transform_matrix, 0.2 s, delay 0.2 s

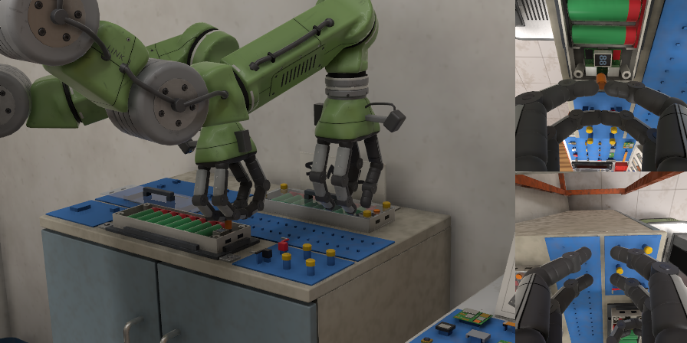R 460 -291 90, 0 1 -100, -100 1 0, 21, tips 18 -18 147, 18 18 147, -18 18 147, -18 -18 147. L 400 -132 47, 0 -18 -98, 100 -2 0, 5, tips 18 10 131, 18 -10 131, -18 -5 130, -18 6 129. Base. Camera -505 -939 427, 74 63 -24, 64 -77 -4
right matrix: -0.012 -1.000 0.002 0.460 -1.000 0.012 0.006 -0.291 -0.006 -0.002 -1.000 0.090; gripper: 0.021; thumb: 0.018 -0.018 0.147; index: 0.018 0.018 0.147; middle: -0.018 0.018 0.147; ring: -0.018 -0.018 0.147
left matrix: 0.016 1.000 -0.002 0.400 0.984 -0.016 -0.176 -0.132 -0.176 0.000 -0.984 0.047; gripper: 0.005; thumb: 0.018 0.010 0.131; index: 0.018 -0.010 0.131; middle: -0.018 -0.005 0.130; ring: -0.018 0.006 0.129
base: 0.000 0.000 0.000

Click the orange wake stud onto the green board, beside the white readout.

right matrix: -0.012 -1.000 0.001 0.460 -1.000 0.012 0.005 -0.291 -0.005 -0.001 -1.000 0.089; middle: -0.018 0.019 0.147
left matrix: 0.007 1.000 -0.002 0.402 0.984 -0.007 -0.175 -0.130 -0.175 -0.001 -0.984 0.035; gripper: 0.000; thumb: 0.018 0.001 0.124; index: 0.018 0.005 0.121; middle: -0.018 0.009 0.121; ring: -0.018 -0.007 0.121
